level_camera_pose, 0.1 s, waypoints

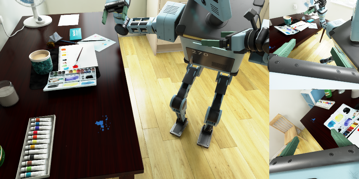R -104 429 1036, -15 47 -87, -90 31 32, 100. L 289 371 723, -61 33 72, 77 6 63, 110. Camera 1452, 0 65 76, 100 0 0
R474607509485547413410531532100 L572593431439533572577506563110

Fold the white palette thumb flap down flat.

R464625502498559420403517515003
